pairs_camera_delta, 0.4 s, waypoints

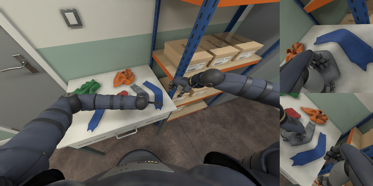R 214 -4 568, 0 62 79, -50 -68 53, 44, tips 15 17 124, 21 76 125, 4 76 125, -13 77 122, -27 79 109. L 35 72 690, 1 55 83, -13 83 -55, 42, tips 15 -19 125, 21 -75 125, 4 -76 125, -12 -76 122, -27 -78 109. Base. Head -5 52. Camera 1408, 0 -62 -79

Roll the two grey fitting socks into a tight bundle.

R: position x=+0 y=+0 z=+0 grip=+1 thumb thumb_x=+0 thumb_y=+0 thumb_z=+0 index index_x=+0 index_y=+0 index_z=+0 middle middle_x=+0 middle_y=+1 middle_z=-1 ring ring_x=+0 ring_y=+1 ring_z=+0 little little_x=+0 little_y=+0 little_z=+0 | L: position x=+0 y=+0 z=+1 rotation rx=+0.2 ry=+0.0 rz=+0.0 grip=+1 thumb thumb_x=+0 thumb_y=+0 thumb_z=+0 middle middle_x=+0 middle_y=+0 middle_z=+1 ring ring_x=+0 ring_y=+0 ring_z=+0 little little_x=+0 little_y=+0 little_z=+0 | base forward=+0 left=+0 turn_left=+0.0 | head pan=+0.1 tilt=+0.0
